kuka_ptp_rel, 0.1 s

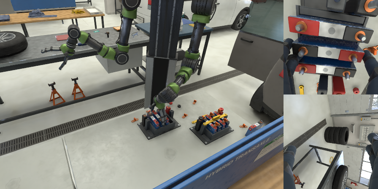R joints 61 5 126 0 -109 -1, 337 -673 388, 44 -76 -47, 24 -41 88, 126, tips 0 -75 146, 12 74 147, -12 74 147. L joints -19 0 90 37 -107 68, 387 45 95, -1 0 -100, -73 -69 0, 116, tips 0 67 147, 12 -73 147, -12 -59 150. Torso joints 841. Base. Camera 1259 94 911, -79 -15 -60, -20 98 3

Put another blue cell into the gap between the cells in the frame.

L: PTP_REL {A1 0.29, A2 -0.34, A3 1.56, A4 0.08, A5 -0.84, A6 0.03}
L: GRIP(126.1)
L: SET_thumb({thumb_x 0.0, thumb_y 2.6, thumb_z -0.7})
L: SET_middle({middle_x 0.0, middle_y -7.1, middle_z -1.6})
